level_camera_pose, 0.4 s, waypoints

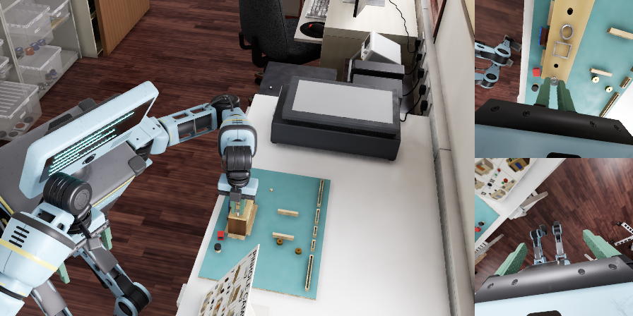R -326 924 731, 0 100 0, -62 0 -79, 110. L 16 1134 1094, 0 100 1, 98 0 -21, 15. Base. Camera 1257, 1 65 76, 100 -1 0
R419731433500600500438500421110 L504783524500600501598500479015 B500500500

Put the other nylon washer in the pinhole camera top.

L504786524500600500598500480009
